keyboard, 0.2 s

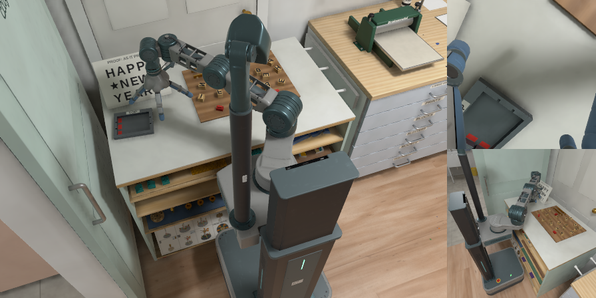R -313 1103 1140, 0 100 -1, 11 -1 -99, 160, tips 0 -93 158, 124 0 138, 0 93 158, -124 0 138. Base. Camera 1206, -4 78 62, 100 5 0

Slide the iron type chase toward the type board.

> a53 f12 s13 q1
